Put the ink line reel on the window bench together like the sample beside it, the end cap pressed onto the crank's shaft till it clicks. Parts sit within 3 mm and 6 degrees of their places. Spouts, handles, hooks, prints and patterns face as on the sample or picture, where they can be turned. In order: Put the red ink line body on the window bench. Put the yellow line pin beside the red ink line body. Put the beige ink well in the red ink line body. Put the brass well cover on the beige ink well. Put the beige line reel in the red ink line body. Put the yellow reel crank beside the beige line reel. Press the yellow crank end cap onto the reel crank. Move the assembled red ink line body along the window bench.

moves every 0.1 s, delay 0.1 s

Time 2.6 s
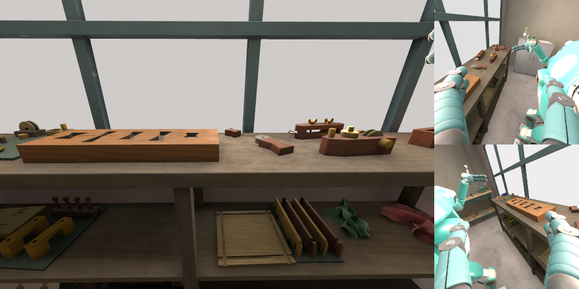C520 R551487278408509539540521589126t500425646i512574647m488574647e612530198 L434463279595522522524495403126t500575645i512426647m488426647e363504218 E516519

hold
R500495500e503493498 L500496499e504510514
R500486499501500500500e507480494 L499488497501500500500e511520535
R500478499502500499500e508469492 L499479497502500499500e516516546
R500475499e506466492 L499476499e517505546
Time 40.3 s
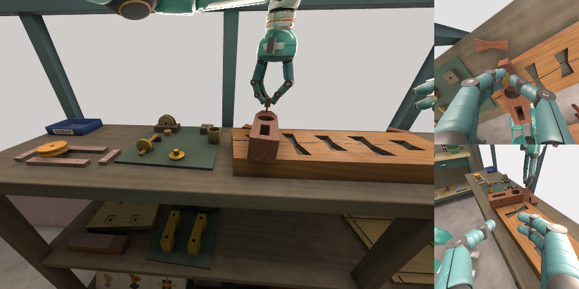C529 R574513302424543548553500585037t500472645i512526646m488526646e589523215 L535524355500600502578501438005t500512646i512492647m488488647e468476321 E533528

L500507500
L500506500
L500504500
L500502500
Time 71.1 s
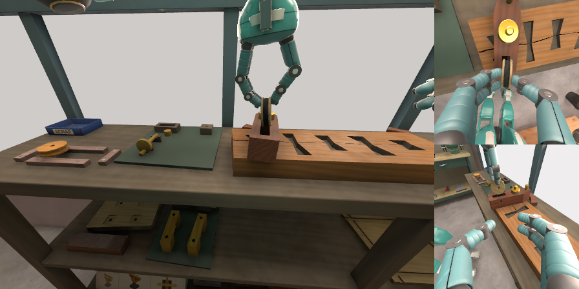C529 R574513302424543548553500585037t500472645i512526646m488526646e589523215 L522517324513599500595487470013t500515645i512485647m488485647e441473326 E533528

L500503500
L500503500
L499503500
L498502500
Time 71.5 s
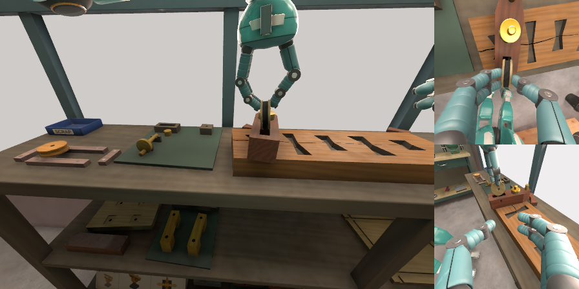C529 R574513302424543548553500585037t500472645i512526646m488526646e589523215 L522518324512599500595488471013t500515645i512485647m488485647e441474326 E533528

L498502501
L499502501
L502503500500500503500
L504504498501500506500
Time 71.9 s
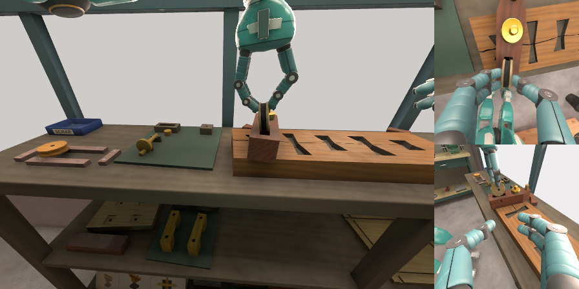C529 R574513302424543548553500585037t500472645i512526646m488526646e589523215 L522519324512599500595488471013t500515645i512485647m488485647e441474326 E533528

L504505498502500507500
L504506498503500506500
L503508499502500505500t500488495i500512495m500510496
L502511499501500504500
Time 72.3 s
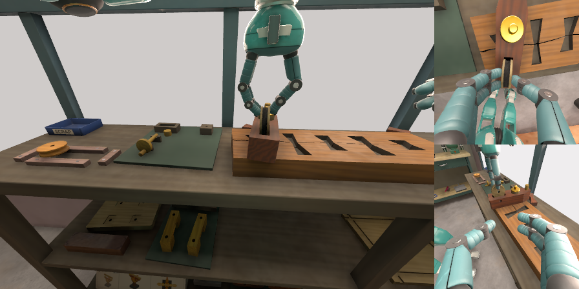C529 R574513302424543548553500585037t500472645i512526646m488526646e589523215 L523522323503600503596498471013t500515645i512485647m488485647e448474326 E533528

L502512500
L501511500
L500509500
L500507500
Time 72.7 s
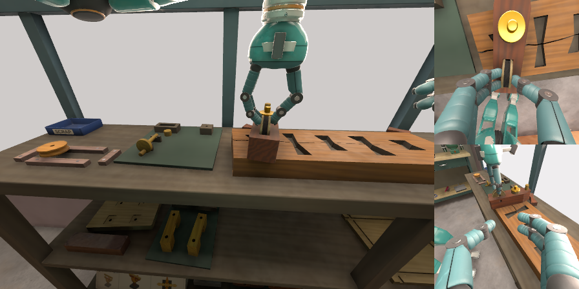C529 R574513302424543548553500585037t500472645i512526646m488526646e589523215 L524527323500600503596501471013t500515645i512485647m488485646e449476325 E533528

L500505500
L500503500
hold
hold
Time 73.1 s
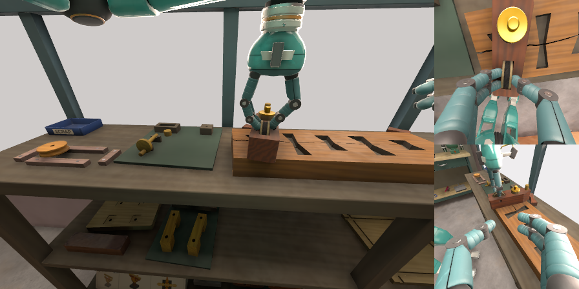C529 R574513302424543548553500585037t500472645i512526646m488526646e589523215 L524529323500600503596501471013t500515645i512486647m488485646e449477325 E533528

hold
Lt500494498i500506498m500505498
Lt500499500i500501500m500501500
Lt500501500i500499500m500499500
Lt500502500i500497500m500497500
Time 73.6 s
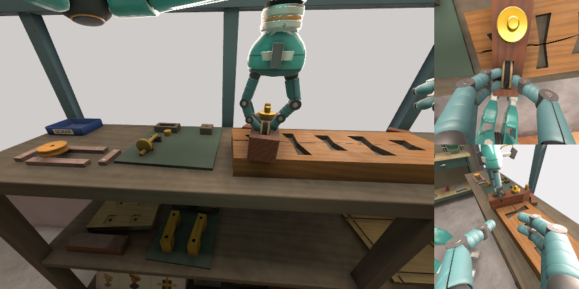C529 R574513302424543548553500585037t500472645i512526646m488526646e589523215 L524529323500600503596501471016t500517646i512484647m488484647e449477325 E533528

Lt500503500i500496500m500496500
Lt500505500i500495500m500495500
Lm500497500
hold
Li500499499
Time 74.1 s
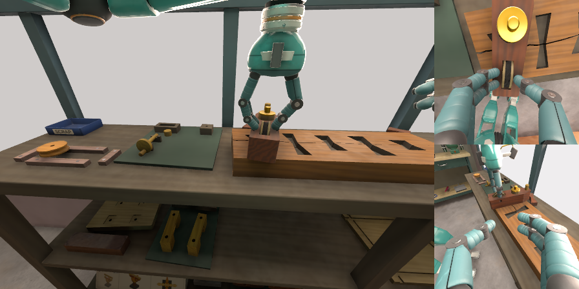C529 R574513302424543548553500585037t500472645i512526646m488526646e589523215 L524529323500600503596501471025t500522646i512479647m488479647e449477325 E533528

Li500500499
hold
hold
L500493500
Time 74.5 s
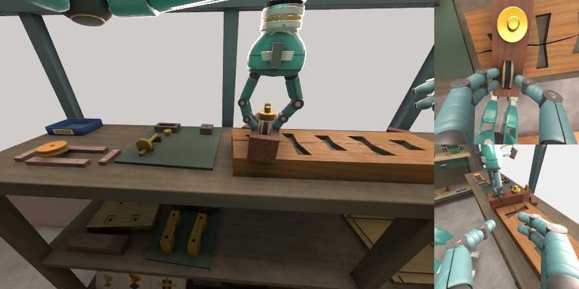C529 R574513302424543548553500585037t500472645i512526646m488526646e589523215 L524529323500600503596501471026t500522646i512479646m488479647e449477325 E533528

L499485500500501501500
L494478501500504500500
L487478503500507500500t500499500
L478485505500512500500
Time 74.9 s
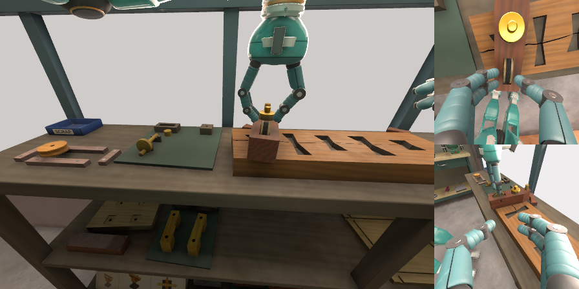C529 R574513302424543548553500585037t500472645i512526646m488526646e589523215 L522522324500600503595501467026t500522646i512479646m488479647e446472326 E533528

L472494506500516500500
L469500507500517501500
L470502507500517501500
L470502507500517500500
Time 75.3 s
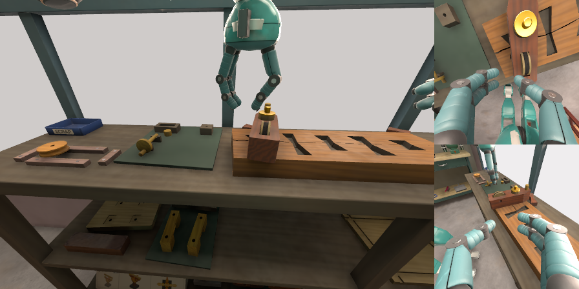C529 R574513302424543548553500585037t500472645i512526646m488526646e589523215 L510519327500600503584502446025t500521646i512479646m488479647e434471326 E533528

L469502507500517500500
L469502507500517501500
L470502507499517501500
L470502507499517501500
